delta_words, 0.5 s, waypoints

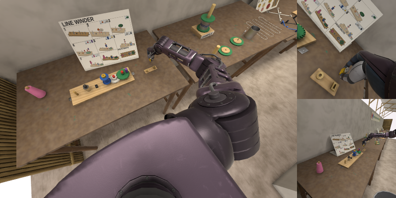R 15 547 550, 0 100 1, -49 -1 87, 6, tips 13 26 105, 14 52 106, 6 38 53, -8 35 48, -18 34 43. Base. Head -30 66. Camera 632, 0 91 41, 100 0 0

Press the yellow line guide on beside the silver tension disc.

R left 28 up 20 away 4 tipaway 0 close 6t501510497i501490497m500500500r500500500l500500500 B500500500 E504500
